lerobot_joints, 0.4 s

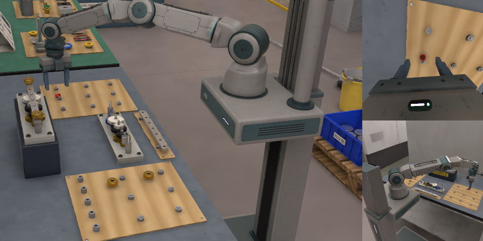R joints 41 78 26 37 -27 69 -132, 656 -398 54, 0 -1 -100, -96 -29 0, 67. Torso joints 580. Base. Camera 768 1485 870, -28 -84 -46, -96 29 5
{"j1.pos": 41.2, "j2.pos": 77.8, "j3.pos": 25.6, "j4.pos": 36.8, "j5.pos": -27.2, "j6.pos": 68.8, "j7.pos": -131.7, "grip.pos": 61, "t1.pos": 580.2, "forward.pos": 0.0, "left.pos": 0.0, "turn_left.pos": 0.0}

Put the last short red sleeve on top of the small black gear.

{"j1.pos": 41.0, "j2.pos": 78.8, "j3.pos": 25.4, "j4.pos": 36.5, "j5.pos": -27.3, "j6.pos": 67.7, "j7.pos": -131.6, "grip.pos": 61, "t1.pos": 580.2, "forward.pos": 0.2, "left.pos": 0.0, "turn_left.pos": 0.0}
